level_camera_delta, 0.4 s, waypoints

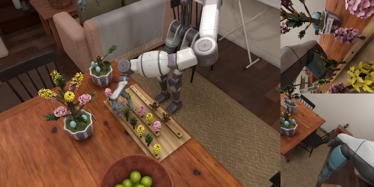R -385 752 1528, 0 100 0, -75 0 -66, 119, tips 21 -14 152, 30 130 154, 6 130 155. L -96 970 704, 43 70 -57, 80 0 60, 35, tips 22 -20 153, 22 -96 154, 9 -54 92. Base. Camera 1866, -1 76 65, 100 1 0

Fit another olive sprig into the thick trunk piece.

R500500500500500500500 L500510500499499500501t500499500i500501500m500500499 B500500500
